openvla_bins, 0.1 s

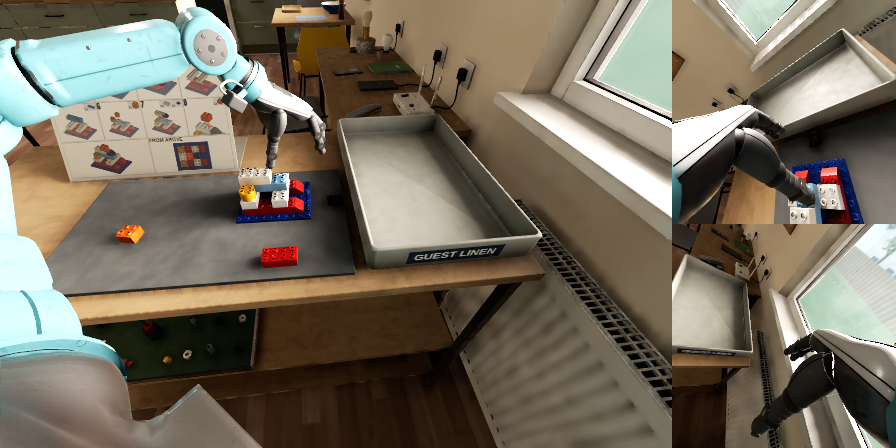R 284 -40 147, 0 70 71, 56 -59 58, 96, tips 15 -12 123, 21 106 124, 4 106 125. L -78 -136 534, 0 70 71, -85 37 -37, 94, tips 15 7 124, 21 -101 126, 4 -101 125. Base. Camera 426, 0 -70 -71

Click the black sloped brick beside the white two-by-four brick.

128 128 128 128 128 128 255 128 128 128 128 128 128 128 128 128 135 131 133 128 144 144 248 128 128 128 128 128 128 128 128 128 128 128 128
